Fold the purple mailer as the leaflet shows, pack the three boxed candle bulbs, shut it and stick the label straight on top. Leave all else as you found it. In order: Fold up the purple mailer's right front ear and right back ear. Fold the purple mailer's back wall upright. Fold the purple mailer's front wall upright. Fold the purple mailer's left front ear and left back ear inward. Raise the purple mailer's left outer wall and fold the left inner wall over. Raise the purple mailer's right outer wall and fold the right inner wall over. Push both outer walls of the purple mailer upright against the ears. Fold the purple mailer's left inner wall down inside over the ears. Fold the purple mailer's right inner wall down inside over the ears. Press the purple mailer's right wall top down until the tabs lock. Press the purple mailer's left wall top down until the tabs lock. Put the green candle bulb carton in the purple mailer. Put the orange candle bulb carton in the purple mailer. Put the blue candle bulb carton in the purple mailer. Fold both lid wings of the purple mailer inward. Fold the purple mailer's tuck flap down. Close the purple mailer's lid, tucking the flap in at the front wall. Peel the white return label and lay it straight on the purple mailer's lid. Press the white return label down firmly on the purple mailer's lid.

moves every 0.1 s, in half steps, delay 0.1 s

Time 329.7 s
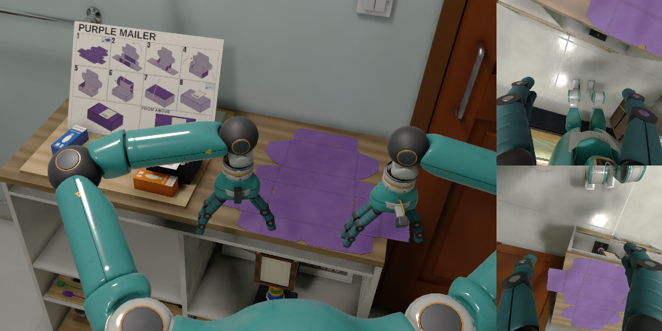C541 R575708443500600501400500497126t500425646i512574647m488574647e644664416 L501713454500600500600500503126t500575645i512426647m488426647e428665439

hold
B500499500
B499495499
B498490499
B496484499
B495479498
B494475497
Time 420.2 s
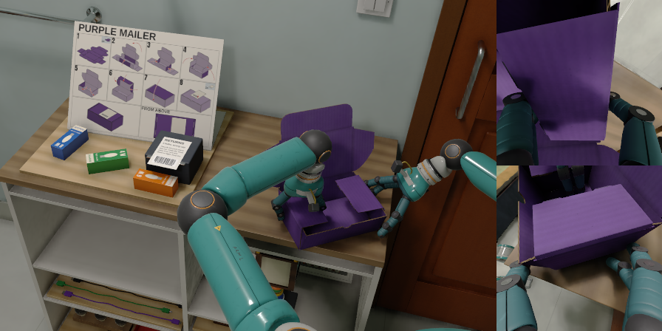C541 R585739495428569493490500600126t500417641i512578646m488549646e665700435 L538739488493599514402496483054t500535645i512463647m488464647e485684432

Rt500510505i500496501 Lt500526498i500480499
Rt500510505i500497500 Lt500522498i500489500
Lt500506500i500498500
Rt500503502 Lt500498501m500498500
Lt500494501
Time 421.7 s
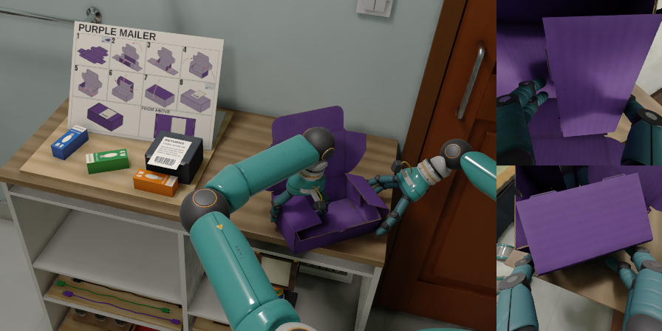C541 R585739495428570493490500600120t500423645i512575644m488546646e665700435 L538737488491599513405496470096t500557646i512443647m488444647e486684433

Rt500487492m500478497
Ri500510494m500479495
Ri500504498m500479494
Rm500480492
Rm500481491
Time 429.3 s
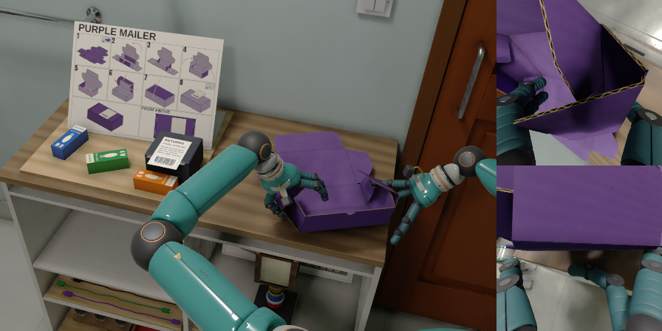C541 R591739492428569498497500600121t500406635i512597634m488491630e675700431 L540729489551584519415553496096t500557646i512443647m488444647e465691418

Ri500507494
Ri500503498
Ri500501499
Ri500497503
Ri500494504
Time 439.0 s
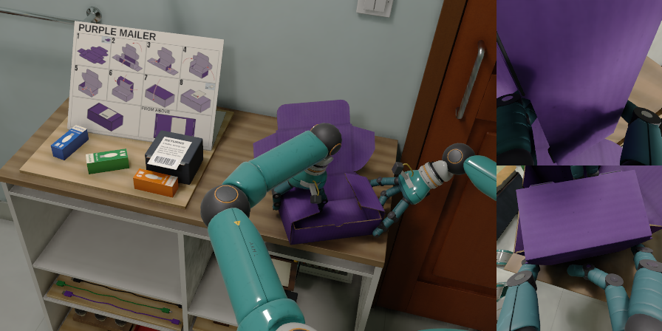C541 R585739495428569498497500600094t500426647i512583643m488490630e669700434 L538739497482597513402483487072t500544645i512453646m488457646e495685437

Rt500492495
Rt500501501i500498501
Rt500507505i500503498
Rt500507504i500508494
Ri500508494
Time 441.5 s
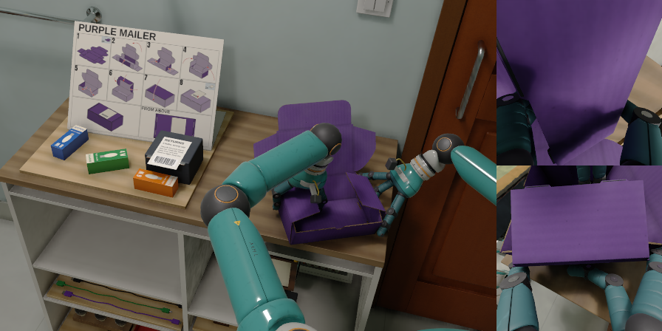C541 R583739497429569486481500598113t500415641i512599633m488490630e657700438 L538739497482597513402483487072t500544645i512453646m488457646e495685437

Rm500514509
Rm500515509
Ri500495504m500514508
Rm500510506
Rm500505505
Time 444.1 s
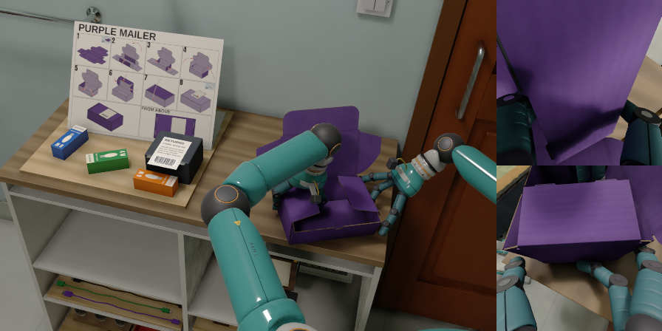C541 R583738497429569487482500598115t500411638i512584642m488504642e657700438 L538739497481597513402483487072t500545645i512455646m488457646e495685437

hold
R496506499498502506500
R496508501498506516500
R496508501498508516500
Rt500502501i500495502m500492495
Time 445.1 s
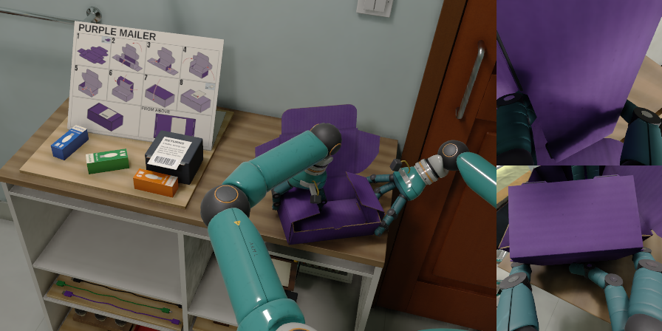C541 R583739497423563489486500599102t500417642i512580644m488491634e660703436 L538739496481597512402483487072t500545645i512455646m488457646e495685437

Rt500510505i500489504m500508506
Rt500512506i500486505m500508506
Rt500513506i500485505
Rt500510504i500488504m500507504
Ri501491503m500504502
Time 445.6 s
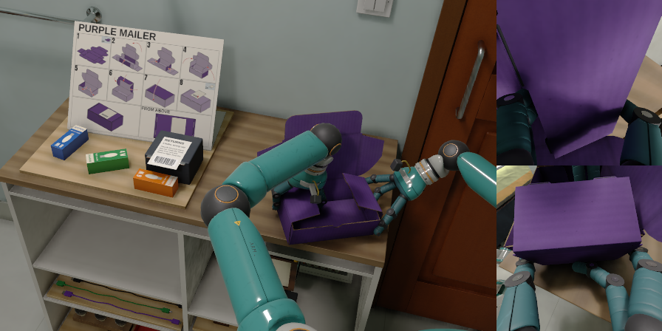C541 R583739497423563489486500599097t500422645i512574646m488497639e660703436 L538739496481597513402483487072t500545645i512456646m488457646e495685437

hold
Rm500500499
Rm500499499
hold
hold
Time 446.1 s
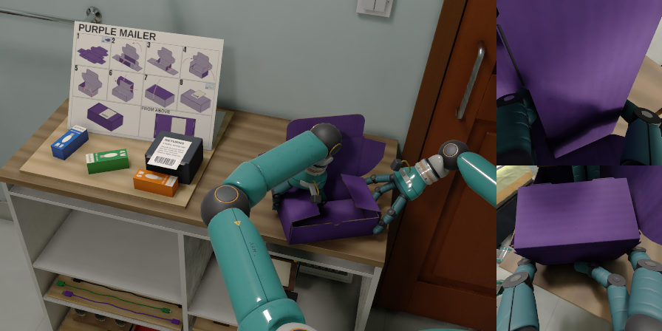C541 R583739497423563489486500599095t500424645i512572647m488499639e660703436 L538739496481597513402483487072t500545645i512456646m488457646e495685437

R494504500498502499500
R493504502
R491504502496504499500
R491502502496504499500
R493502502 L500504500504500499500
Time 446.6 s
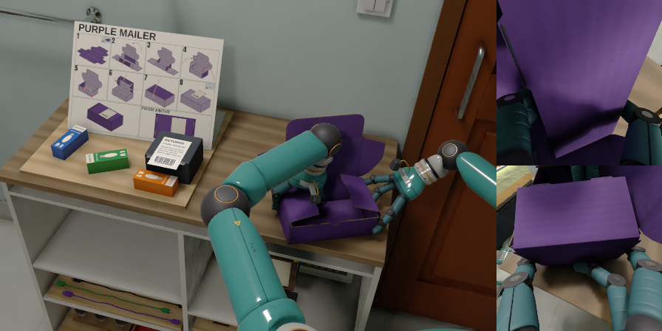C541 R583739497423563489487502599095t500423645i512572647m488499639e660703436 L537739497481597513402483487072t500545645i512456646m488457646e495685437

L501500498507500498500
L502494499509498496500
L504490499510498494500
Lt500503500i500498500m500495500
Lt500513500i500490500m500487500
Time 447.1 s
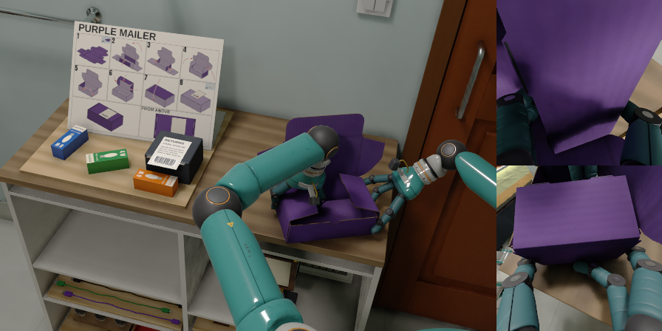C541 R582739497423563488487502599094t500423645i512572647m488499639e659703437 L537738497484597519402487485074t500546645i512454647m488457646e492685435

Lt500514500
R499502502498502499500 Lt500513499
hold
hold
hold
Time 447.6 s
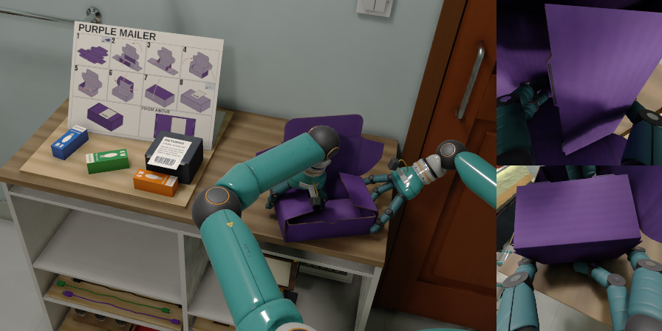C541 R582739497423563489488503599093t500424646i512572647m488499639e659703437 L538738496484597519402487485101t500562645i512445647m488444646e491684435

Lt500499500
Lt500498500
L500498500504502495500t500501500i500496500m500496500
R500502500498502499500 L502492499511504482500
R500504500496502499500 L503486497516506473500e441500471
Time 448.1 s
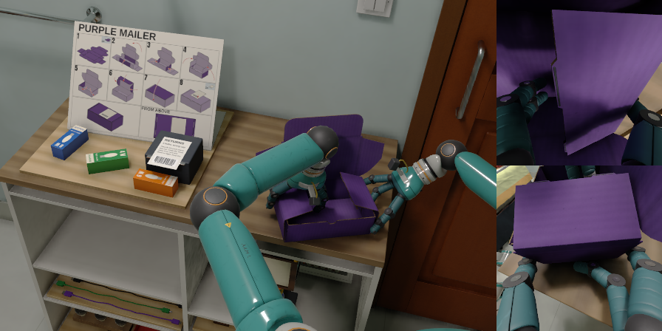C541 R582739498423563489488503599093t500424646i512572647m488499639e659703437 L538738497488597521401491486103t500562645i512443647m488443646e490685435

R498504499496502499500 L502484494513508466500e440498469
R498504499496502499500 L502484494510510465500t500500501
R498504499496502499500 L499484496508510465500t500499501
R498504499496502499500 L495488495508510465500
L493488494506512464500t500498501
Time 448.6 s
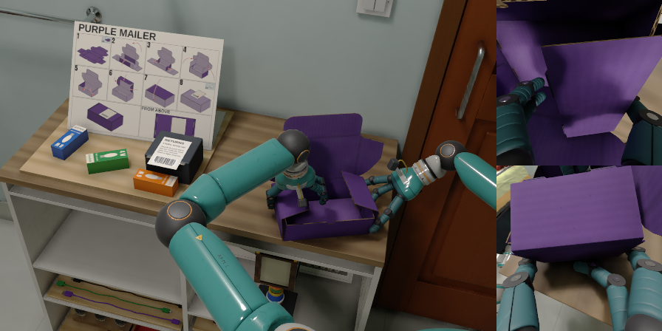C541 R582740497423563488490506599093t500424646i512572647m488499639e659703437 L539733495519593531403522494106t500564645i512441647m488441646e476685426

R500502500498500499500 L493488494506512464500t500497501
L491488495504512464500t500496501
L489488495504510464500
L487488494504510462500t500496500
L487490494506510464500t500496500
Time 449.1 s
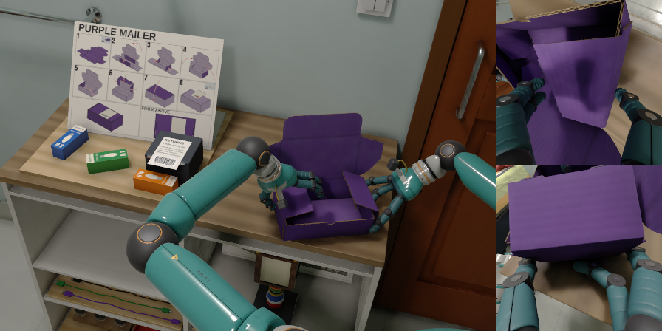C541 R582740497423563488490507599093t500425646i512572647m488499639e659703437 L537729494551580531415552505105t500563646i512441647m488440646e464690417

L487492496504510470500t500495500
L490494497502508478500
L496496499501504488500
hold
L502500501
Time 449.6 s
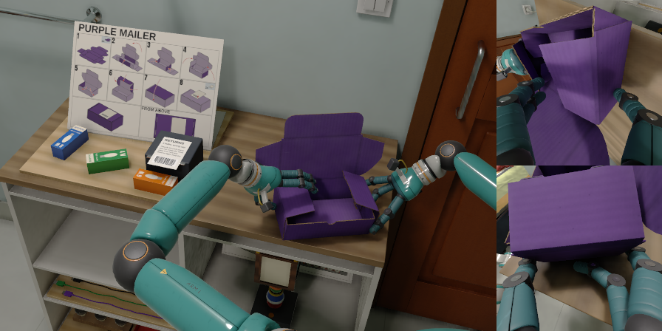C541 R582740497423563488490507599093t500425646i512572647m488499639e659703437 L535727493568567530428568512103t500561645i512441647m488440646e458695411

hold
L500502500t500499500i500507499m500508500
L498502499499504498500i500511499m500512500
L496504499499506496500t500500501i500511500m500512500
L496506501i500513500m500512500
L496506501498500499500t500499500i500513500m500512500
L498506501t500498500i500507500m500506500
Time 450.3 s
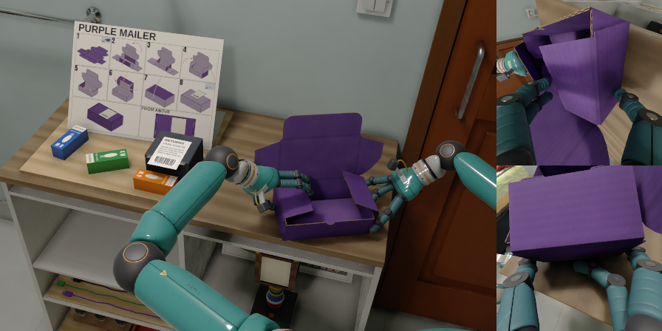C541 R582740497423563488490507599093t500425646i512572647m488499639e659703437 L534728493570566528430570514092t500562646i512452646m488453646e458696411

L498506499498500499500t500492500i500501500m500501500
L496506499t500492501
L496504501498500499500t500487501i500504500m500505500
L498504501
L500504500498500501500t500490500i500506500m500507500
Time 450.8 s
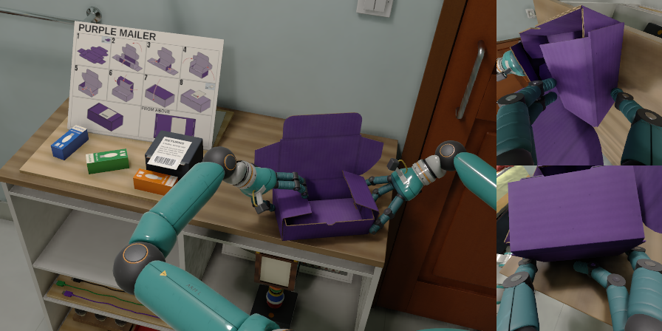C541 R582740497423563488490507599093t500425646i512572647m488499639e659703437 L533729493570566527429570512080t500556646i512459646m488459646e458697411

L500504500497500503500t500492500i500505500m500506500
L502506501497498510500t500492500i500505500m500505500e506486508
L506510502496494522500t500493500i500505500m500505500
L508508502495492528500t500493500i500505500
L510510503494492529500t500493499m500504499
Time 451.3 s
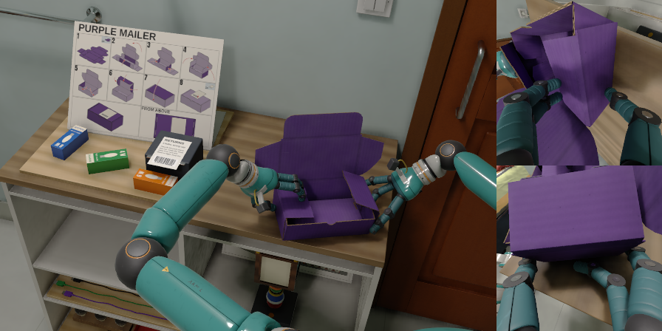C541 R582740497423563488489507599093t500425646i512572647m488499639e658703437 L533731493564572527424564509063t500547646i512466647m488467647e460694412

L508508502495494526500i500504499
L504506501497494518500t500493499i500504499m500504499
L502502501499496512500i500504500
L502502501t500494500i500504500m500503500
Lt500494500i500504500m500503500
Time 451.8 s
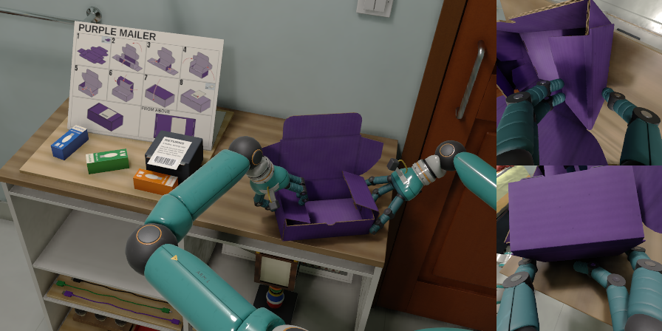C541 R582740497423563488490507599093t500425646i512572647m488499639e658703437 L533733493547584527412548503054t500542645i512470646m488472646e464691417

Li500504500
hold
Lt500496500i500503500
Lt500497500i500502500m500499501
Lt500498500i500501500m500498501
R496500501
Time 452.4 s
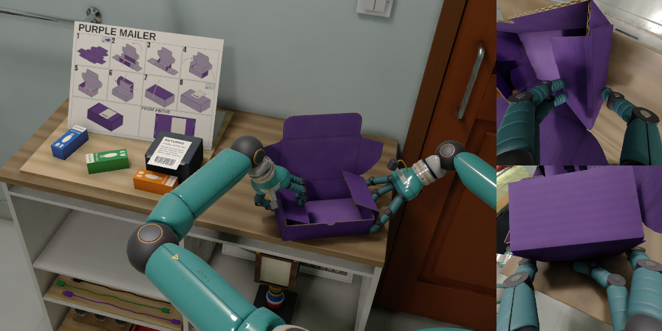C541 R582740497423563488490507599093t500425646i512572647m488499639e658703437 L533733493546585527412547503051t500542645i512472646m488475646e464690417

R494500500 Lt500498500
R492500500 Lt500498500m500499500
R490500499 Lt500498500i500501500
R490500499 Lt500498500i500499500
Lm500499500
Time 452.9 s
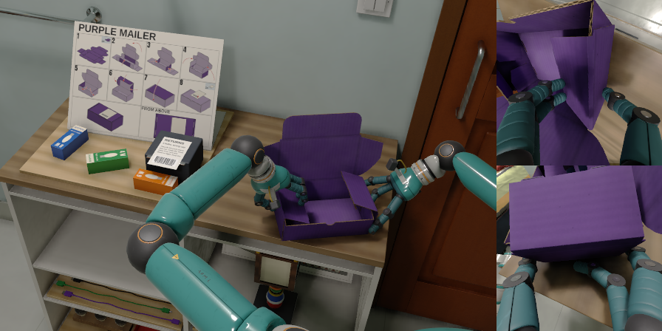C541 R581740497423563488490507599093t500424646i512572647m488499639e658703437 L533733494546585527412547503054t500543645i512472646m488473646e464690417

hold
hold
Li500501500
Rt500504498 Lt500497500
Rt500496495
Rt500496494
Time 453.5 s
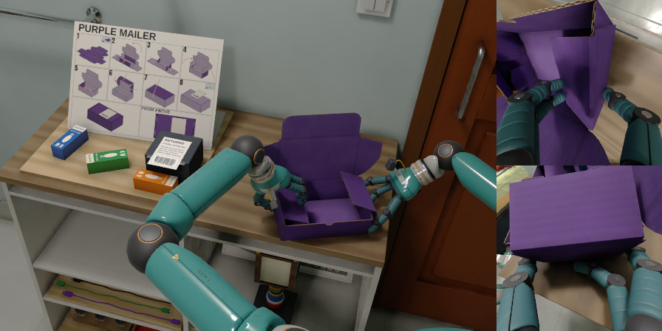C541 R581740497423563488490507599093t500424645i512572647m488499639e658703437 L533733494546585527412547503055t500544645i512471646m488472646e464690417

Rt500498495
Rt500503500
Rt500507505
hold
hold
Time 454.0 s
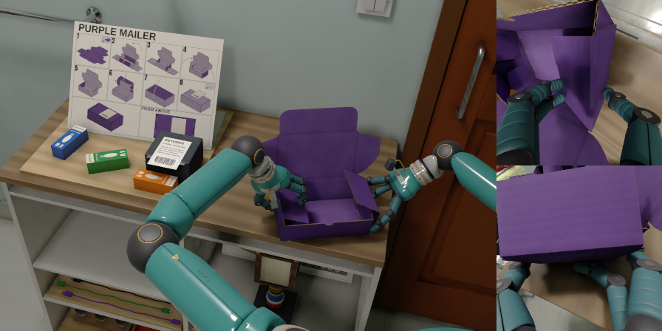C541 R580740497423563488490507599096t500421640i512570648m488499639e658703437 L534733493546585527412547503055t500544645i512471646m488472646e464690417

Rt500510507
Rt500513508
Rt500514508
Rt500517507
Rt500517505
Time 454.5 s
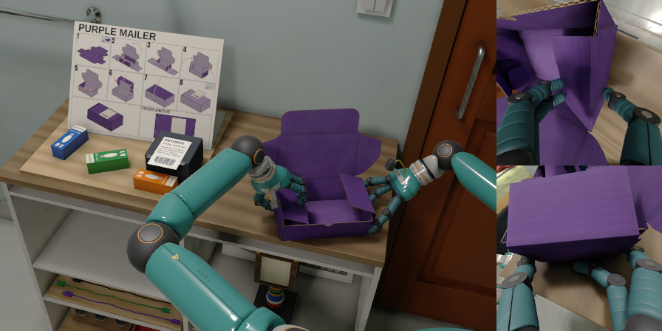C541 R581740497424563487489507599094t500423645i512571648m488499639e657703437 L533733494546585527412547503055t500544645i512471646m488472646e464690417

Rt500508501
hold
hold
hold
L500504500498500499500t500493500i500502500m500502500
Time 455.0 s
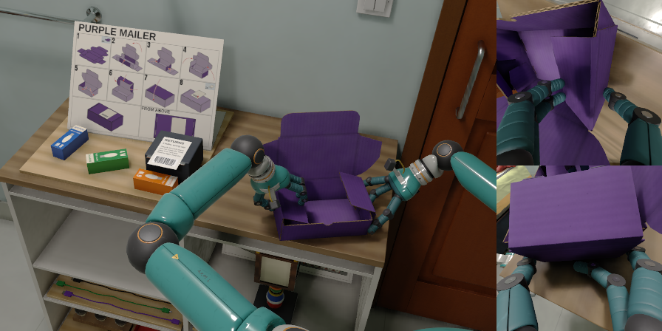C541 R580740497424563487489507599092t500425645i512572647m488499639e657703437 L533733494546585527412547503056t500544645i512471646m488472646e464690417

L496506499496498501500t500491499i500504499m500504499
L496508501493496509500
L498510501493496519500t500493500i500505499
L498510501494496523500i500506499m500502500
R499500502 L496512501494494523500t500495500i500506499m500502500
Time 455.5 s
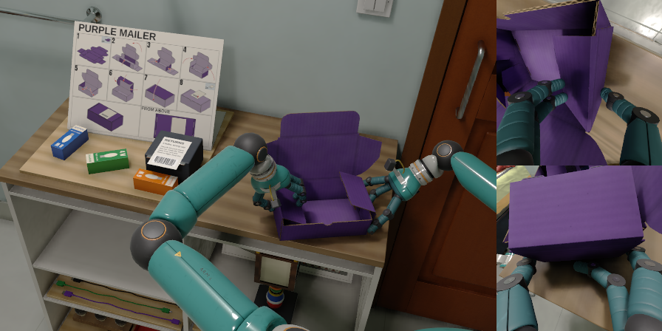C541 R580740497424563487489507599092t500426645i512572647m488499639e657703437 L532734494539589525409541499049t500540645i512472646m488475646e466690419

L494514500494494523500
L491516502494494523500t500496500i500505500
L489520501491494525500
L487522501492496523500
Rt500505502 L487524501495498517500
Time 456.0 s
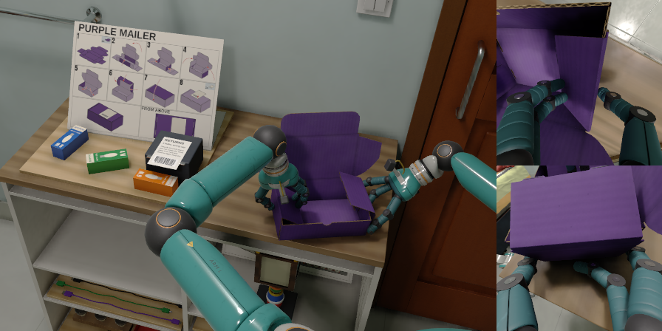C541 R580740497423563487489507599091t500427645i512572647m488499639e657703437 L532734494522595521403524494046t500535645i512471646m488475646e472687424

hold
hold
Rt500496500i500501500m500494496
Rt500503503i500501500
Rt500507504i500499500m500495496
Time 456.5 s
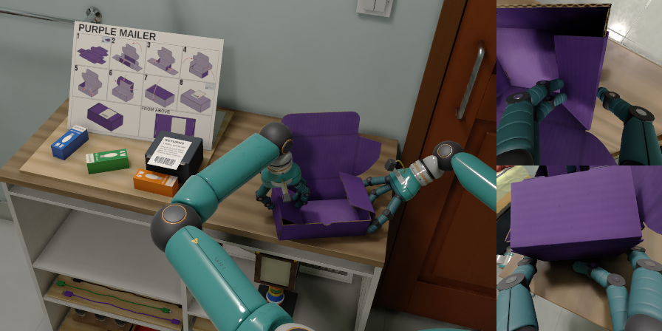C541 R580740497423563488490507599092t500425645i512573647m488496637e657703437 L531734494517596520402519493046t500534645i512470646m488474646e473686425

Rt500504503i500498501
Rt500499500i500497501
Rt500494497
Rt500489494
Rt500496498
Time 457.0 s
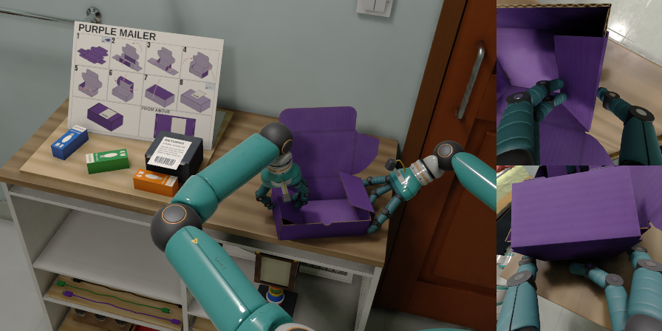C541 R580740497423563488490507599094t500423645i512574646m488493635e657703437 L531734494517596520402519493046t500534645i512469646m488474646e473686425

Rt500497498
Rt500501500
Rt500502500
hold
hold
R496500501500502500500
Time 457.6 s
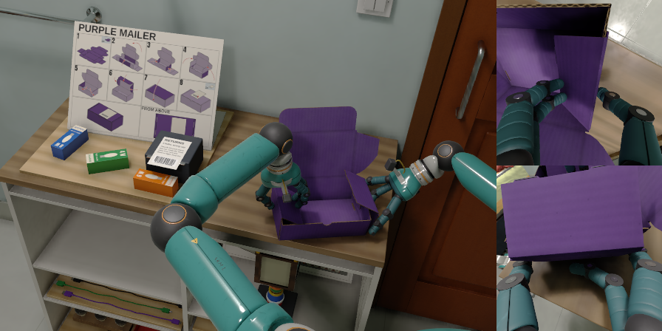C541 R580740497423563488490507599097t500419643i512574646m488493635e657703437 L531734494517596520402519493046t500534645i512469646m488474646e473686425

R492498498500506500500t500502502
R491496495500508500500t500508505
R489496495500508500500t500513507
R488498497500510500500t500508504
R490498497500510500500t500504502e519492497
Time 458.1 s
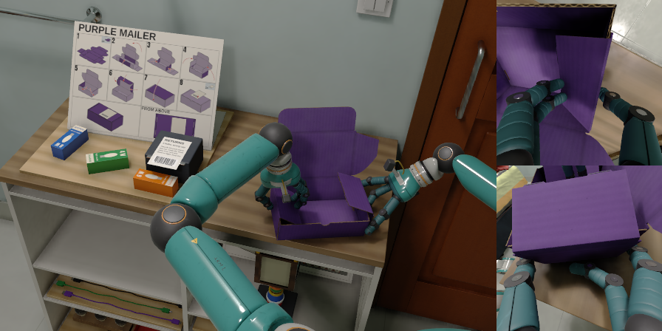C541 R579739496423563492495507600094t500422645i512575646m488493635e661703436 L531734494517596520402519493046t500535645i512470646m488474646e473686425

R492498500 Le503498503
Li500504500
Rt500501501i500498501
Rt500501500
R495498503t500501500
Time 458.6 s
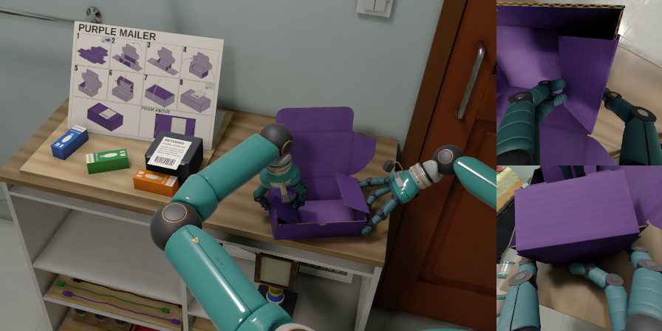C541 R578739496423563495499507600093t500423646i512574646m488493635e663702436 L530735494516597520402517493047t500538646i512472646m488474646e473685425

R501498502503498505500t500499500
R509496505506494510500i500499500
R515494504505492512500
R517496505505492512500t500499500
R517496505505492512500
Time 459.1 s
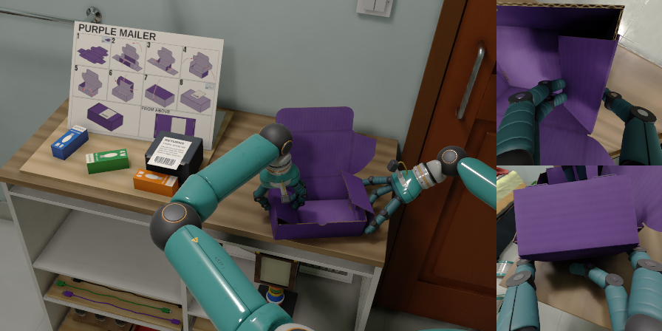C541 R580738496420559494495503600094t500422645i512574647m488493635e664704435 L530735494516597521402517493047t500537646i512472646m488474646e473685425

R515498504505492512500
R510500503
hold
hold
R504498501496502501500t500506501i500490500m500524511
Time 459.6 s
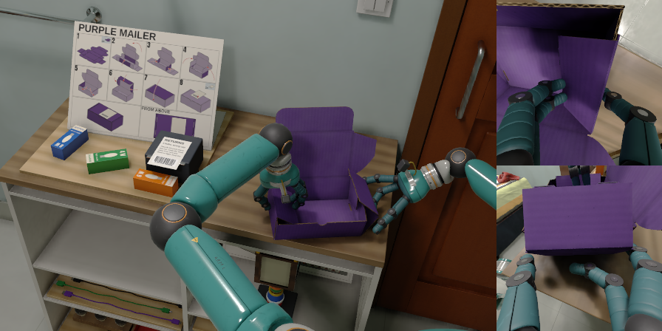C541 R583737496416553492490500599095t500421645i512574646m488493635e665706434 L530735494516597521402517493047t500537646i512472646m488474646e473685425

R506496502492506500500t500505500i500495500m500578512
R508496502490506499500t500497497i500505497m500576509
R506494502490506499500t500485491i500519491m500565497
Rt500483490i500522488m500541486
R501500502t500490494i500514492
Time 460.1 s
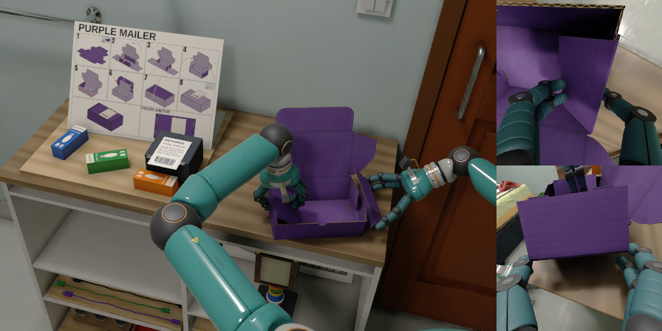C541 R584735496415553492494507600126t500417641i512580642m488570646e666706434 L530735494516597521402517493047t500537646i512472646m488474646e473685425

Rt500496497i500506497
Rt500498498
Rt500499499i500499501
hold
Rm500489507
Rm500479509
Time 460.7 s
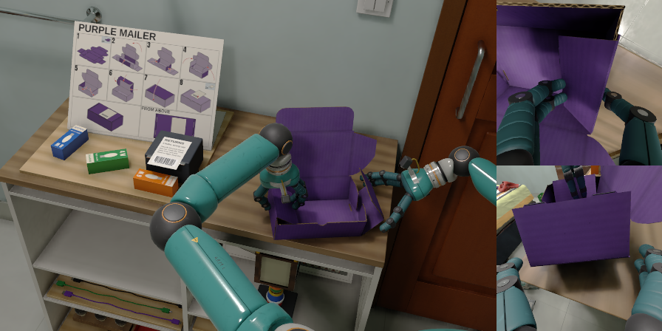C541 R585735497415553492494507600126t500409636i512589637m488589637e666706434 L530735494516597521402517493047t500537646i512472646m488474646e473685425

Rm500478509
Rm500477507
Rm500477505
Rm500477504
Rm500477502
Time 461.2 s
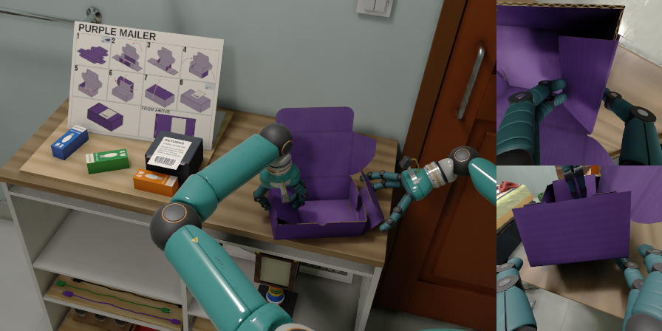C541 R585735496415553492494507600126t500410636i512589637m488561649e666706434 L530735494516597521402517493047t500537646i512472646m488474646e473685425

Rm500477500
Rm500477498
Rm500477497
Rm500478495
Rm500479494
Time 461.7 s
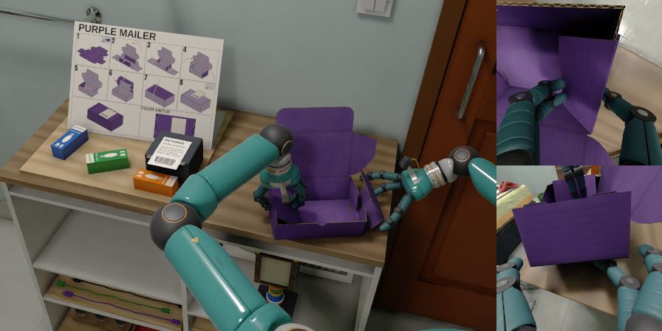C541 R585735496415553492494507600126t500410636i512589637m488527649e666706434 L530735494516597521402517493047t500537646i512472646m488474646e473685425

Rm500479492
Rm500487496
Rm500484491
Rm500489492
Rm500491492
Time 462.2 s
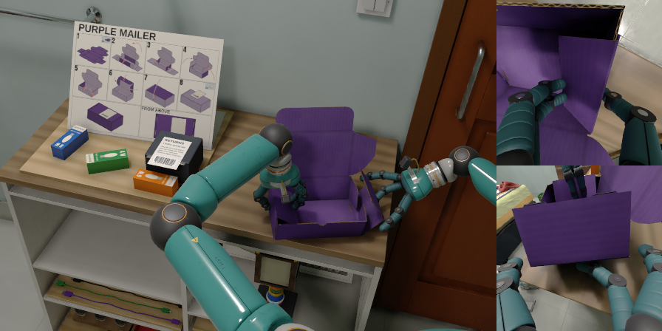C541 R585735496415553492494507600118t500410636i512589637m488501641e666706434 L530735494516597521402517493047t500537646i512472646m488474646e473685425

Rm500495494
hold
hold
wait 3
R489506501
R480508499
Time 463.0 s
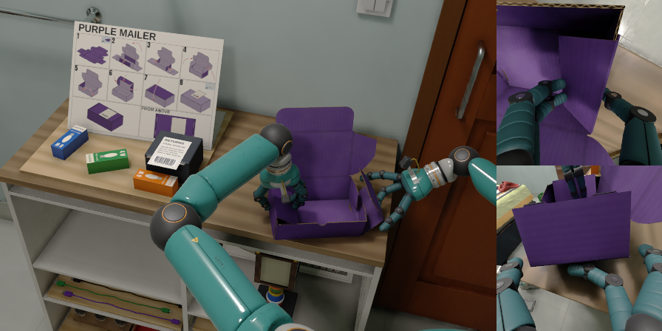C541 R584735497415553492494507600113t500410636i512589637m488491631e666706434 L530735494516597521402517493047t500537646i512472646m488474646e473685425

R473510499
R473510499
R477508500
R484504500
R487502501m500499500
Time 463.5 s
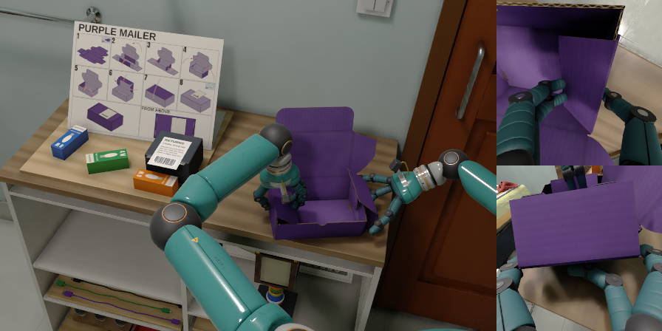C541 R578738496415553492494507600112t500410636i512589637m488490631e663707435 L530735494516597521402517493047t500537646i512472646m488474646e473685425

R485502500
R485502500m500500501
R487502501
R491502502m500502502
Rm500503503
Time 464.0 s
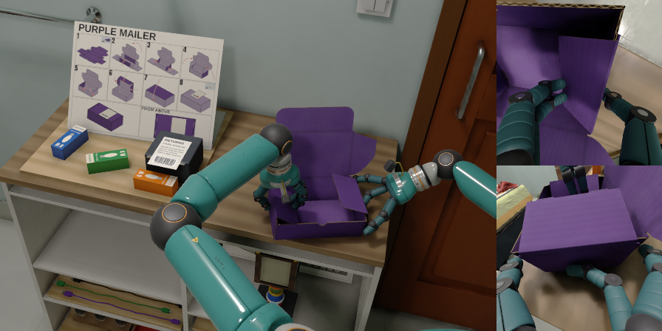C541 R575738496415553491494507600112t500410636i512589637m488489631e661707435 L530735494516597521402517493047t500537646i512472646m488474646e473685425

Rm500504503
Rm500505503
Rt500512508i500494506m500506504
Rt500517510i500486508m500505503
Ri500485508
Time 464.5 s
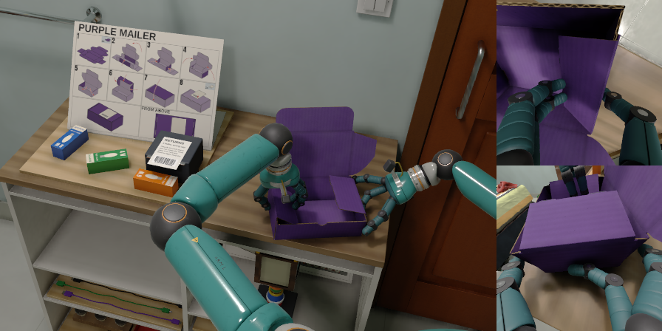C541 R575738496415553492494507600108t500414639i512588639m488492632e661707435 L530735494516597521402517493047t500537646i512472646m488474646e473685425

Rt500514506i500487505m500502501
Rt500517507i500484506m500499499
Rt500520508i500481507m500496498
Rt500519509m500493497
Rt500517508i500484506m500492496
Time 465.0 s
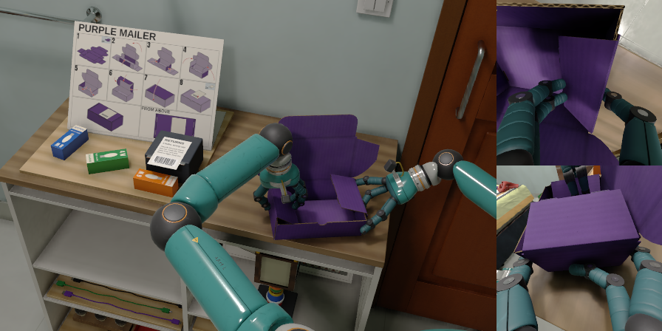C541 R576737495415553491493507600095t500421643i512575645m488492632e661707435 L530735494515597521402517492047t500538646i512473646m488475646e473685425

Ri500483506m500496498
hold
hold
L494512498499504489500t500498499i500501500m500501500
L490504499503508476500t500499500i500501500m500501500
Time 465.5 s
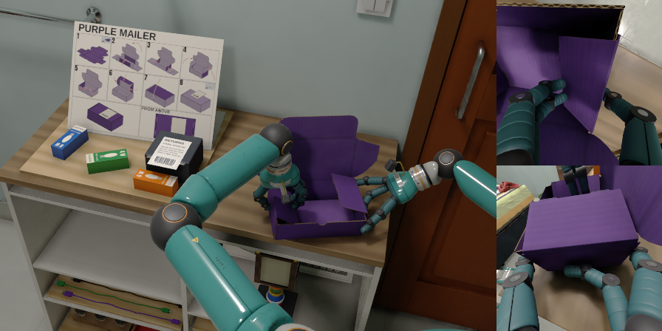C541 R576737495415552491493507600093t500420644i512574646m488486629e661707435 L530735494516597521402518493047t500538646i512473646m488475646e473685425

L490500497507508469500t500501500i500499500m500499500
L493496496508508469500
L493494496509508467500t500499500
Rt500497496i500503498m500504502 L492494498507508467500
Rt500496495i500504497 L492494498507508469500t500498500m500499501
